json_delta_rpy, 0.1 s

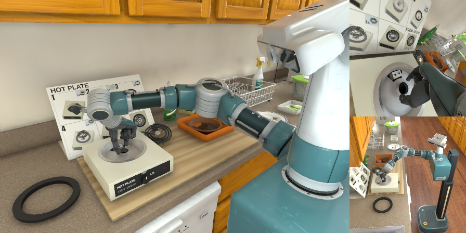R 613 67 93, -3 -1 -100, 59 -81 0, 27, tips 15 18 125, 15 73 126, 6 45 63, -10 43 56, -22 42 51. Base. Camera -20 322 493, 72 -57 -40, -62 -79 0

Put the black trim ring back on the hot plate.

{"arm": {"position": {"x": -1.8, "y": 6.0, "z": 6.6}, "rotation": {"roll": 0.1, "pitch": 0.1, "yaw": 3.1}, "grip": 0.45, "thumb": {"thumb_x": 0.0, "thumb_y": -3.5, "thumb_z": 0.0}, "index": {"index_x": 0.0, "index_y": 4.0, "index_z": 0.0}, "middle": {"middle_x": 0.0, "middle_y": -0.7, "middle_z": 1.9}, "ring": {"ring_x": 0.0, "ring_y": -0.3, "ring_z": 1.9}, "little": {"little_x": 0.5, "little_y": -1.0, "little_z": 2.2}}}
